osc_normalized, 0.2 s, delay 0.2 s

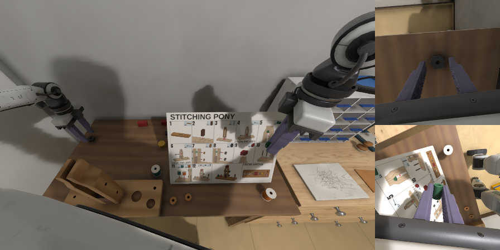R 409 -162 251, 1 0 -100, -97 24 -1, 18. L 409 622 43, 0 -1 -100, 94 34 -1, 50. Base. Head 15 47. Camera 147 21 559, 66 18 -73, 26 -97 0

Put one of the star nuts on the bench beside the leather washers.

[0.000, 0.000, 0.000, 0.000, 0.000, 0.000, 1.00, 0.003, -0.001, -0.058, 0.000, 0.000, 0.000, 0.21, 0.000, 0.000, 0.000, 0.000, 0.000]
